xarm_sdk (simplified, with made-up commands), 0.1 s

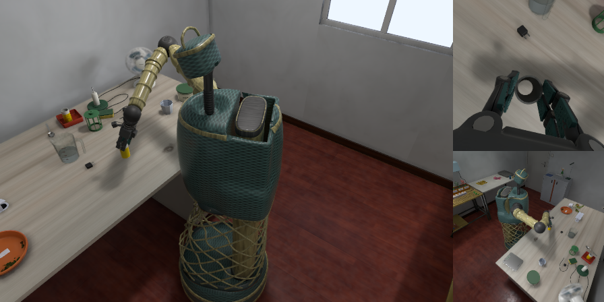R 577 -126 164, 41 -2 -91, -6 -100 -1, 47. Base. Camera -271 1165 1350, 16 -74 -65, -98 -21 0
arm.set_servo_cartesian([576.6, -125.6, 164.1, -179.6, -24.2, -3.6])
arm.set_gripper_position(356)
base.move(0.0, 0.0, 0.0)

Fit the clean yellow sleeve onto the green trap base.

arm.set_servo_cartesian([584.9, -137.2, 212.9, -179.6, -24.1, -4.1])
arm.set_gripper_position(346)
